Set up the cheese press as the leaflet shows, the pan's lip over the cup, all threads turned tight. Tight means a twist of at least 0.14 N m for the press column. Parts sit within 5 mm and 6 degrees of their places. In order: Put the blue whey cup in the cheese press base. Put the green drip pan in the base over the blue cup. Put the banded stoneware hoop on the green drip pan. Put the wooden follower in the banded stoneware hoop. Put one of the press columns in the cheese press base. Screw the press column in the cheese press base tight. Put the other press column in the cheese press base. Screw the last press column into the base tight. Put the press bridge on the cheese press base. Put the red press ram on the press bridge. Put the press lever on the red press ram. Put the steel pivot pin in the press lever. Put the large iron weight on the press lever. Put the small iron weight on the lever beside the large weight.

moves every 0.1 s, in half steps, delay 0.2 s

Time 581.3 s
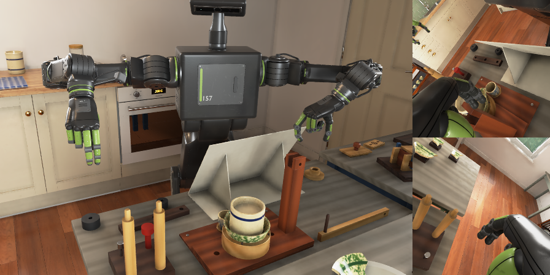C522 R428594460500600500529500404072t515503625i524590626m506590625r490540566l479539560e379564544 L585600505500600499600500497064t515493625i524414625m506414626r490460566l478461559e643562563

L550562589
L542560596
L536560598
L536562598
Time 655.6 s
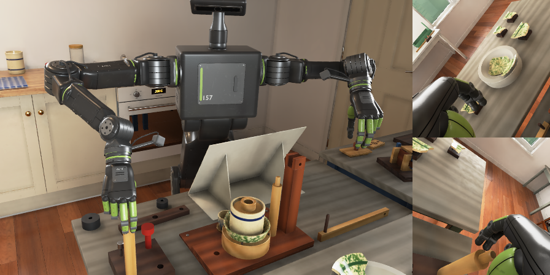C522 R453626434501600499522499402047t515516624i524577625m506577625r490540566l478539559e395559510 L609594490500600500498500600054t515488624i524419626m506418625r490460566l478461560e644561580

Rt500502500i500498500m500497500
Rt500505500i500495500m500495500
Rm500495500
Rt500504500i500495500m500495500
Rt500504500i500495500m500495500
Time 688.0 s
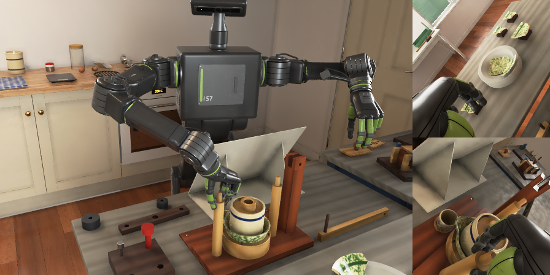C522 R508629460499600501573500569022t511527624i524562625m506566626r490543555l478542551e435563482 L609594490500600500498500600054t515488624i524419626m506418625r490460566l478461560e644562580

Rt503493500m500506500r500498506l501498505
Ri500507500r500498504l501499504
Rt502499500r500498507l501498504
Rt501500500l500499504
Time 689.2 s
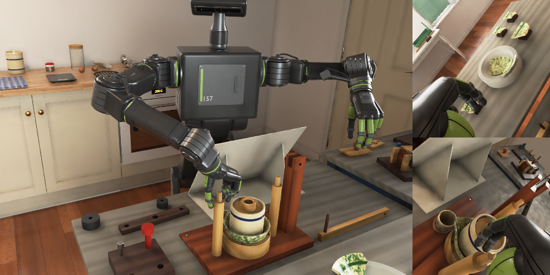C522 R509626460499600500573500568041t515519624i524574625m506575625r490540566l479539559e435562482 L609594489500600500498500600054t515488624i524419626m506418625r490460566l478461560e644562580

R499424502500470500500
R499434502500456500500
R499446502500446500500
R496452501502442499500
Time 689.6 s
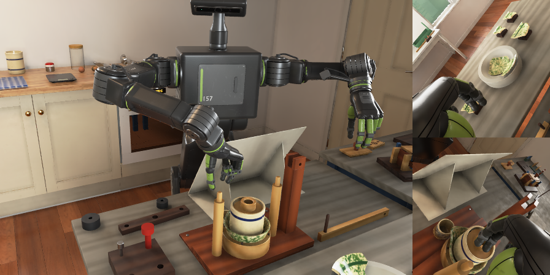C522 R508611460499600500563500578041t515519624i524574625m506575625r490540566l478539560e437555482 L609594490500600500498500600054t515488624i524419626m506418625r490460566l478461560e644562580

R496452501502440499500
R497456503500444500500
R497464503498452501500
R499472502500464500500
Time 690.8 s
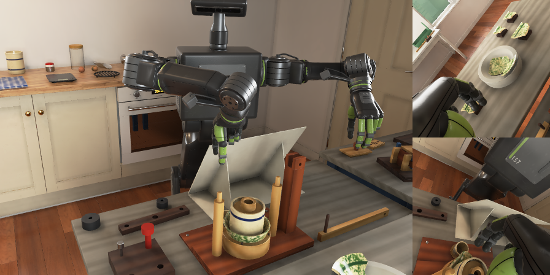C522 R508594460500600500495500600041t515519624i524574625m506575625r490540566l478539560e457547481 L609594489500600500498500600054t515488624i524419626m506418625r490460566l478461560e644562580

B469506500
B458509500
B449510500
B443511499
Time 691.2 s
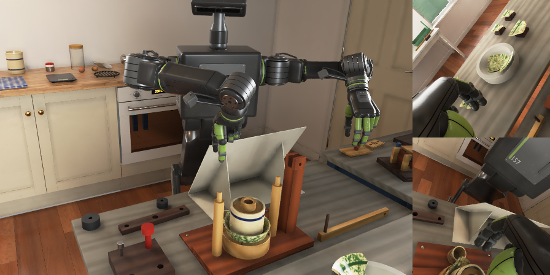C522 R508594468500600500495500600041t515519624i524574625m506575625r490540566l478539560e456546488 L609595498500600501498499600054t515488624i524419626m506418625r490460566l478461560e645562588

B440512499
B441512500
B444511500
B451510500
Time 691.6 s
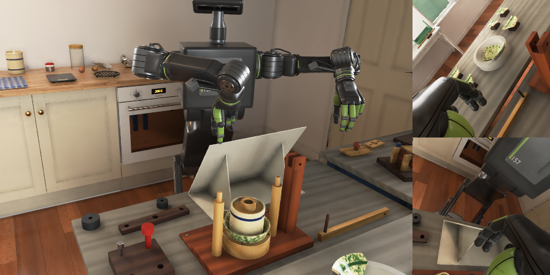C522 R509594499500600500495500600041t515519624i524574625m506575625r490540566l478539560e457547520 L611594529500600500498500600054t515488624i524419626m506418625r490460566l478461560e646562619

B459508499
B470506500
B483503500
hold
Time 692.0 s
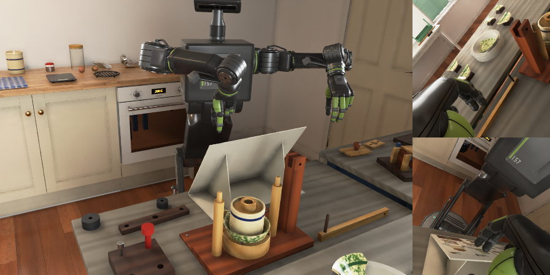C522 R510593517500600499495501600041t515519624i524574625m506575625r490540566l478539560e458547536 L611594546500600500498500600054t515488624i524419626m506418625r490460566l478461560e646562634

hold
hold
hold
hold
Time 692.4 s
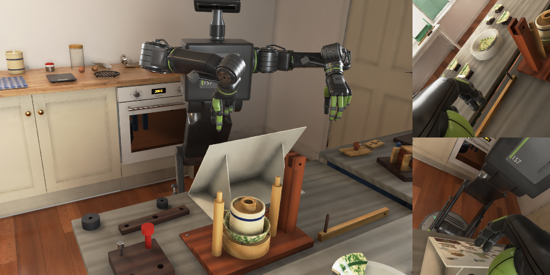C522 R510594518500600500495500600041t515519624i524574625m506575625r490540566l478539560e458547540 L611595548500600500498500600054t515488624i524419626m506418625r490460566l478461560e646562638

hold
hold
hold
hold
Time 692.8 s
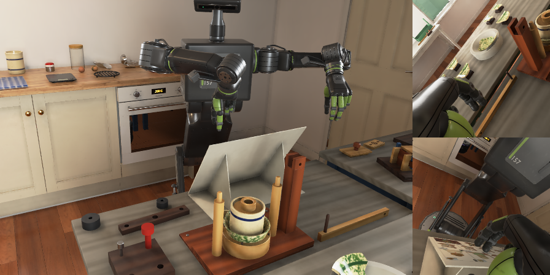C522 R510594519500600500495500600041t515519624i524574625m506575625r490540566l478539560e458547540 L611594549500600500498500600054t515488624i524419626m506418625r490460566l478461560e646562639

R487510498t500491500i499509500m500509500e496496501
R474520497e486494502
R455538495e469506501
R441554491
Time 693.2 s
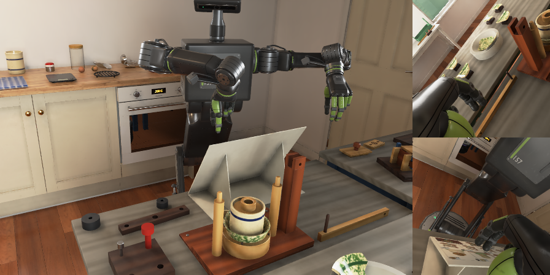C522 R507596518500600500495500600054t515513624i524581625m506581626r490540566l478539560e456546540 L611595548500600500498500600054t515488624i524419626m506418625r490460566l478461560e646562639

R427570487 L497496503
R419580483
R420578485500496500500
R427570487500488500500
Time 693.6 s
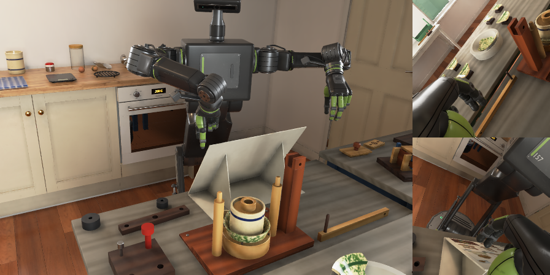C522 R493611515500600500495500600059t515510624i523583625m506583625r490540566l478539560e446553540 L611594548500600500498500600054t515488624i524419626m506418625r490460566l478461560e646562639

R441556491500476500500 L499498502
R454542493500464500500
R467530495500452500500
R476522497498444501500
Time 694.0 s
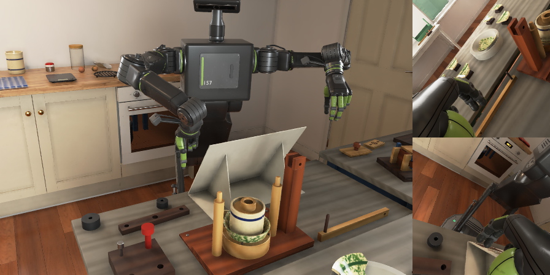C522 R480625512500600500478500598059t515510624i523583625m506583625r490540566l478539560e441559540 L611594548500600500498500600054t515488624i524419626m506418625r490460566l478461560e646562639

R478518496498440501500
R478516496500440500500
R480516498500440500500
R479516498500440500500
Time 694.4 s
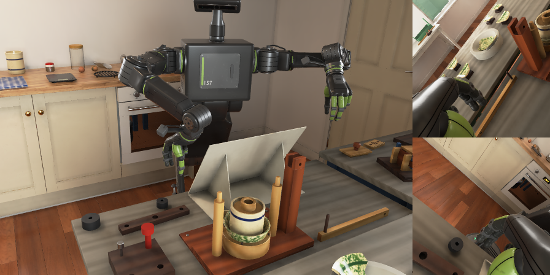C522 R475630511500600500438500578059t515510624i523583625m506583625r490540566l478539560e442559540 L611594548500600500498500600054t515488624i524419626m506418625r490460566l478461560e646562639

R478516496500440500500
R480518496500440500500e492490502
R480518498502440499500e489488504
R479516498500440500500
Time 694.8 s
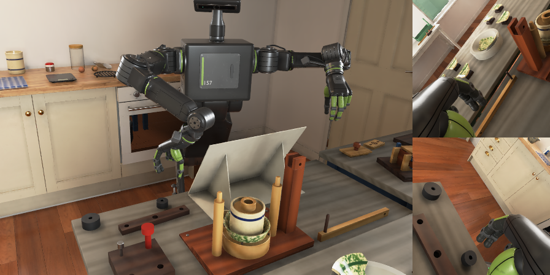C522 R471634510500600500409500542059t515510624i523583625m506583625r490540566l478539560e440557541 L611594548500600500498500600054t515488624i524419626m506418625r490460566l478461560e646562639

R478516496499440498500
R478518496500440500500e469504509
R478518496500440500500
R479518498500440500500
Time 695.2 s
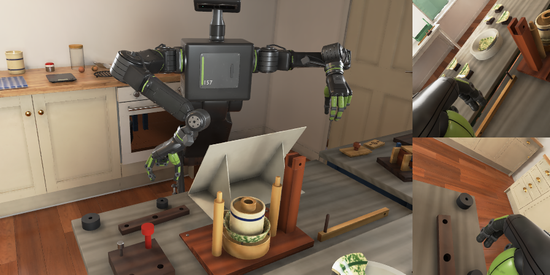C522 R467638509501600500400501503059t515510624i523583625m506583625r490540566l478539560e436556542 L611594548500600500498500600054t515488624i524419626m506418625r490460566l478461560e646561639

R479516498500440500500
R479518498500440500500
R480520498500440500500e447518525
R482520497499440498500e437526532
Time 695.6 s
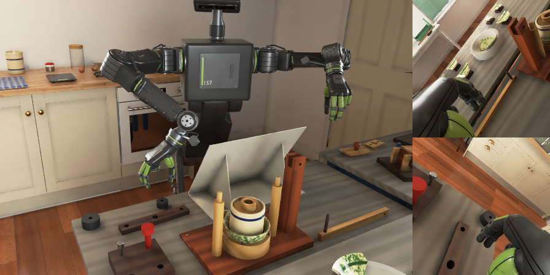C522 R463642508500600501410501457059t515510624i523583625m506583625r490540566l478539560e428556545 L611594548500600500498500600054t515488624i524419626m506418625r490460566l478461560e646562639

R485522498499440498500e445520532
R489522499500440500500e449522532
R492524500500440500500e452520534
R497526503500440500500e454524535 Le499500498
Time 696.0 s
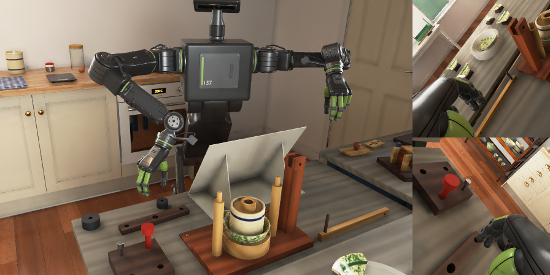C522 R460647507500600501439501421059t515510624i523583625m506583625r490540566l478539560e416559551 L611594548500600500498500600054t515488624i524419626m506418625r490460566l478461560e646562639

R499526502500440500500e459524536
R499528502499440498500e459524538
R496526501499440498500e465522536
R497526503500440500500e472524532
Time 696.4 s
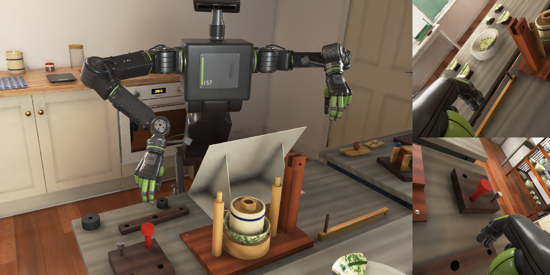C522 R459653507500600501480501402059t515510624i523583625m506583625r490540566l478539560e406565559 L611594548500600500498500600054t515488624i524419626m506418625r490460566l478461560e646562639

R498526501500440500500e475518528
R499528502502442499500e485516519
R499528502501450498500e494510508
R499528502499462498500e499510502
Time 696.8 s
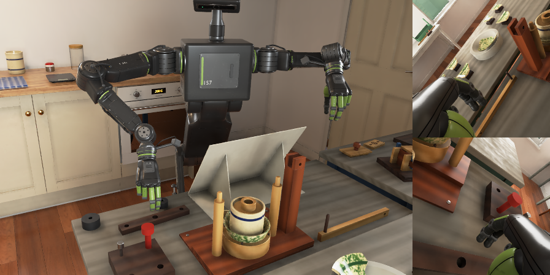C522 R459659507500600501526501404059t515510624i523583625m506583625r490540566l478539560e399569565 L611594548500600500498500600054t515488624i524419626m506418625r490460566l478461560e646562639

R501522502500476500500e502512499
R501514502500488500500
hold
hold
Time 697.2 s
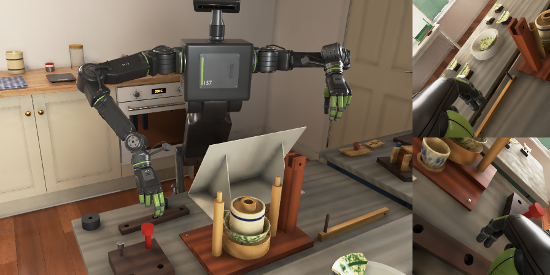C522 R459665507500600501549501413059t515510624i523583625m506583625r490540566l478539560e399572566 L611594548500600500498500600054t515488624i524419626m506418625r490460566l478461560e646562639

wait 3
R501498502
R501498502500498500500
hold
hold
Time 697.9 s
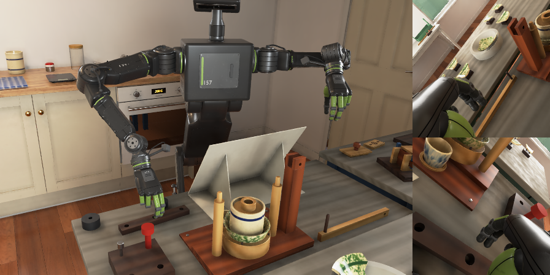C522 R459665508500600501550501414059t515510624i523583625m506583625r490540566l478539560e399572566 L611594548500600500498500600054t515488624i524419626m506418625r490460566l478461560e646562639

hold
R502506499498500499500
R506516498
R506526498498500499500
R504530499
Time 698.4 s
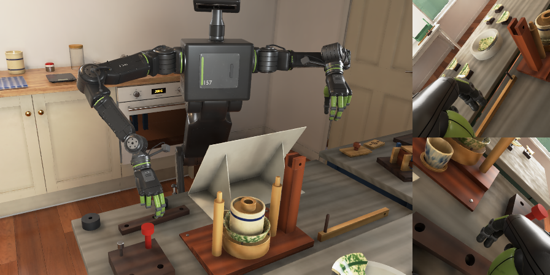C522 R460666507500600500551500414059t515510624i523583625m506583625r490540566l478539560e399573566 L611594548500600500498500600054t515488624i524419626m506418625r490460566l478461560e646562639

R502526499498500499500
R502516499
R501508502
hold
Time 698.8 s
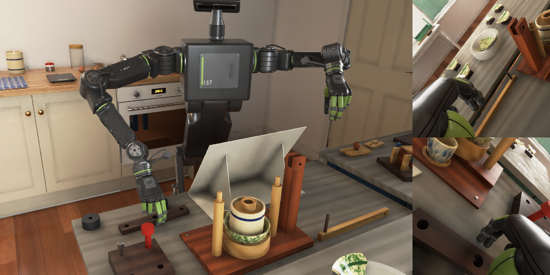C522 R461673506501600499551498414059t515510624i523583625m506583625r490540566l478539560e401578565 L611594548500600500498500600054t515488624i524419626m506418625r490460566l478461560e646562639

hold
hold
Rt500506500i500494500m500495500
hold
Rm500495500
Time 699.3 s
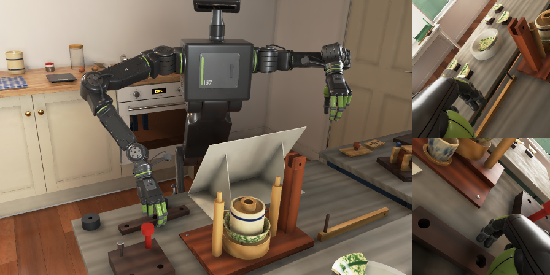C522 R461673506501600499551498414058t515510624i523583625m506583625r490540566l478539560e401579565 L611594548500600500498500600054t515488624i524419626m506418625r490460566l478461560e646562639

Rt500504500i500496500m500495500
Rt500504500i500496500m500495499
Rt500504500i500496500m500495500
Rt500504500i500496500m500495500
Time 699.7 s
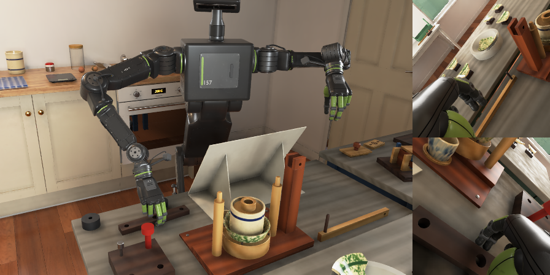C522 R461673506501600499551498414045t515517624i523576625m506576625r490540566l478539560e401579565 L611594548500600500498500600054t515488624i524419626m506418625r490460566l478461560e646562639

Rt500504500i500496500m500496500
Rt500504500i500496500m500495500
Rt500499500i500499500m501500500
Rt501508499i500498500m500496499r500500499l501500499
Rt501517496i500494499m500493497r500500497l501500497
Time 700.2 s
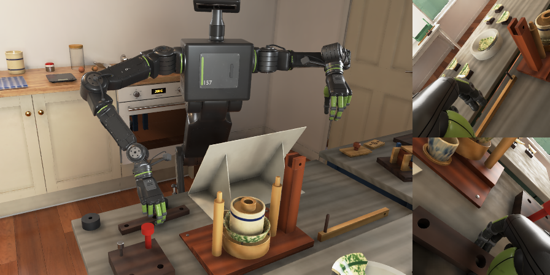C522 R461673506501600499551498414037t515520624i523571625m506571626r490540566l478539560e401579565 L611594548500600500498500600054t515488624i524419626m506418625r490460566l478461560e646562639

Rt502524494i499491498m499489496
Rt502522494i499490497r500500497l501500497
R500494500t502522494i499488497m500488496r500500497l501500497
R500486500
R508470498i499489498r500500497l500500498
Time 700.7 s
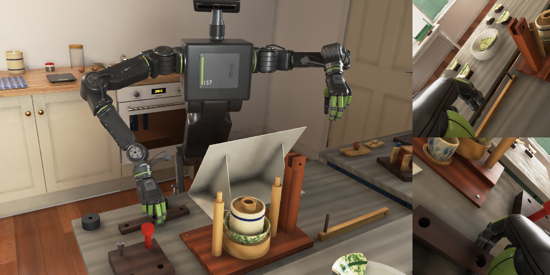C522 R461673506501600499551498414033t515523624i523571625m506571625r491540563l479539557e401579565 L611594548500600500498500600054t515488624i524419626m506418625r490460566l478461560e646562639

R520450492500502500500r500500497l500500498
R535428483
R545412478
R553402473502502499500r499501498l500501499
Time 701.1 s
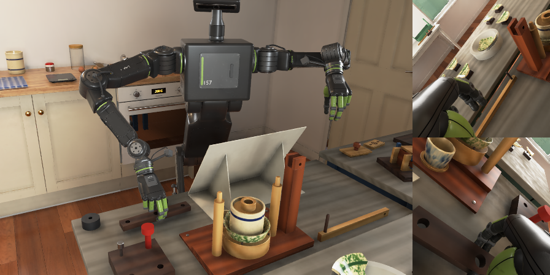C522 R464665505501600499550498413033t515523624i524570625m507570625r491539559l479539553e401573564 L611594548501600500498500600054t515488624i524419626m506418625r490460566l478461560e646562639

R556398472e526444469
R558396472500502500500
R558396470r500502499l500501499
R558396472500502500500
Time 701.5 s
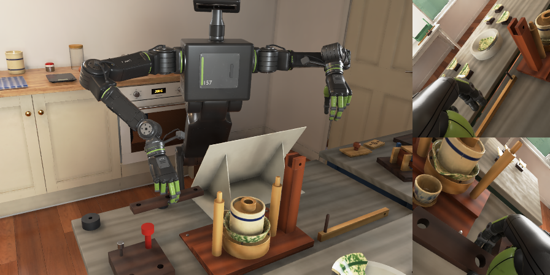C522 R474647500501600499549499413033t515523624i524570625m507570625r490540557l479540552e405565559 L611594548501600500498500600054t515488624i524419626m506418625r490460566l478461560e646562639

R558394472
R560402471500502500500
R563412468r499501499l500501499e558456470
R572432463500502500500e571462466
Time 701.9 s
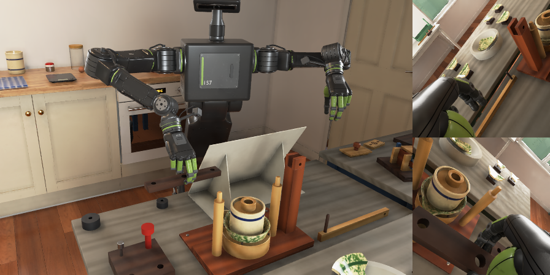C522 R488622492501600499548499412033t515523624i524570625m507570625r490542556l478541551e415552552 L611594548500600500498500600054t515488624i524419626m506418625r490460566l478461560e646562639

R583456458
R593480455500502500500
R599496453
R597504454500502500500
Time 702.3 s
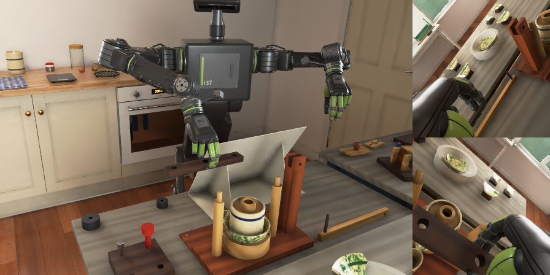C522 R506610484500600500547500412033t515523624i524570625m507570625r490543556l478542550e433547544 L611594548501600500498500600054t515488624i524419626m506418625r490460566l478461560e646562639

R589506456
R569506466
R545504478
R522500489
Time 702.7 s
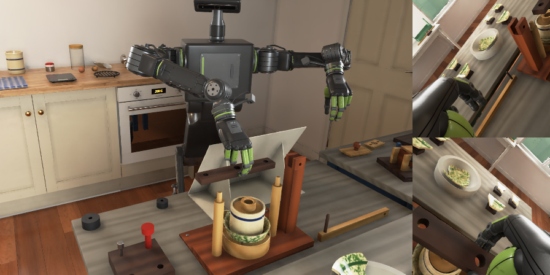C522 R525611474500600501546501411033t515523624i524570625m507570625r490543556l478542550e451551540 L611594548500600500498500600054t515488624i524419626m506418625r490460566l478461560e646562639

hold
hold
R496498501
hold
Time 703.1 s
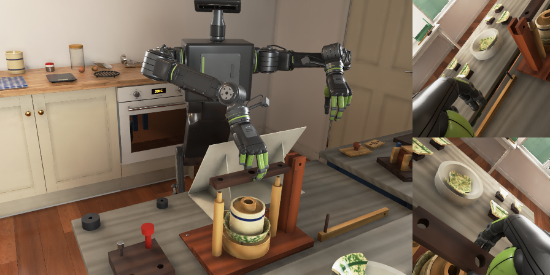C522 R532611471500600500546500411033t515523624i524570625m507570625r490543556l478542550e460553539 L611594548500600500498500600054t515488624i524419626m506418625r490460566l478461560e646562639

R499500502
R499502502
R497504503
R496506501
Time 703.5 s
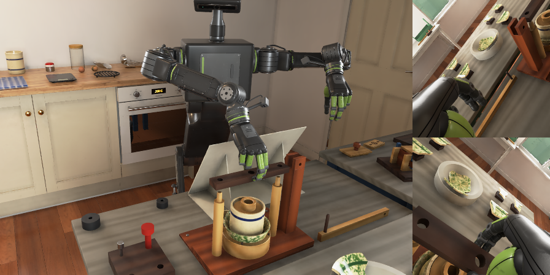C522 R532612471500600500546500411033t515523624i524570625m507570625r490543556l478542550e460553539 L611594548500600500498500600054t515488624i524419626m506418625r490460566l478461560e646562639

R497508503499502498500
R497508503
R497508503
R497508503
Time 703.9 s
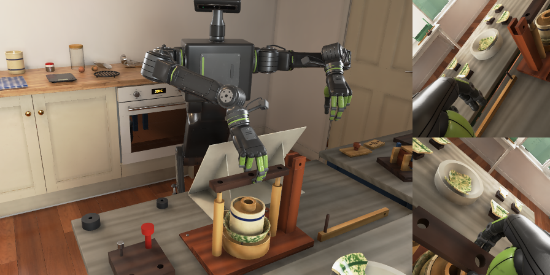C522 R532614471501600500545500411033t515523624i524570625m507570625r490543556l478542550e460554539 L611594548500600500498500600054t515488624i524419626m506418625r490460566l478461560e646562639

R499508502
R499506502
R499504502
R497502503
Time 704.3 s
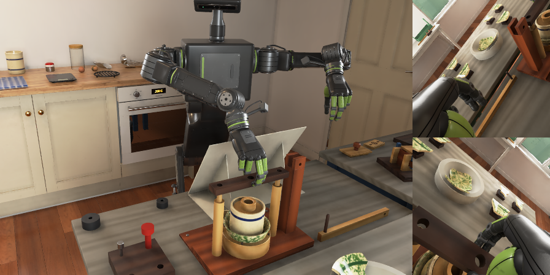C522 R532616471501600500545500411033t515523624i524570625m507570625r490543556l478542550e460555539 L611594548500600500498500600054t515488624i524419626m506418625r490460566l478461560e646562639

R497502503
R497502503
R497504503
R499506502
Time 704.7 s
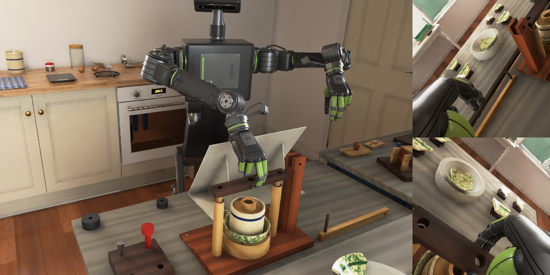C522 R532617471501600500545499411033t515523624i524570625m507570625r490543556l478542550e460556539 L611594548500600500498500600054t515488624i524419626m506418625r490460566l478461560e646562639

R498508501
R499508502
R497508503
R497508503t503522494
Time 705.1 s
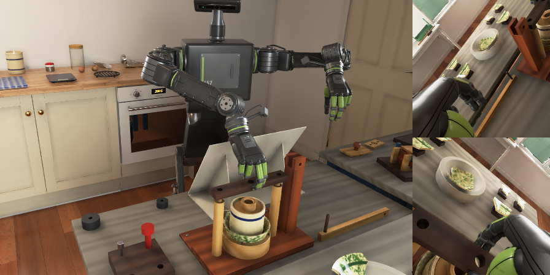C522 R532619471501600500545499411033t515523624i524570625m507570625r490543556l478542550e460557539 L611594548500600500498500600054t515488624i524419626m506418625r490460566l478461560e646562639

R496508501
R498508501
R499506502
R499506502
